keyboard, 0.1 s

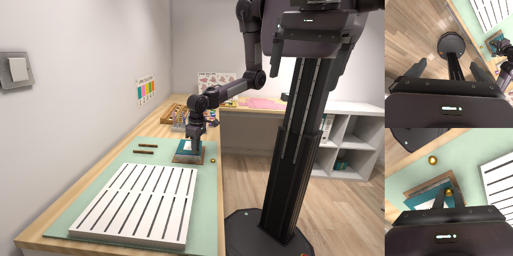R 24 400 763, 0 100 0, -44 0 -90, 22. L 228 44 422, 6 98 17, -61 -10 78, 110. Base. Camera 465, 1 36 93, 100 -3 0

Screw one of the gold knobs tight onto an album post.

R> z15
